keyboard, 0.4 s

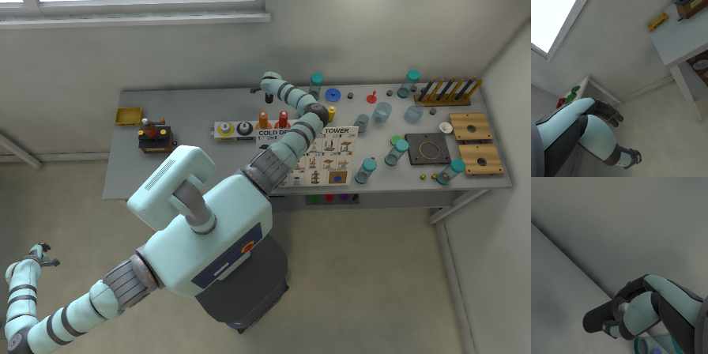R 4 1264 976, 0 100 1, 3 -1 100, 32, tips 12 17 104, 18 62 105, 3 63 105. L -819 1277 234, 0 100 0, 56 0 -83, 51, tips 13 -8 105, 18 -71 106, 4 -71 105. Base. Camera 1419, -1 92 40, 100 1 0

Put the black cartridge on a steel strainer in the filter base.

R> a67 r19 s75 q4 x15
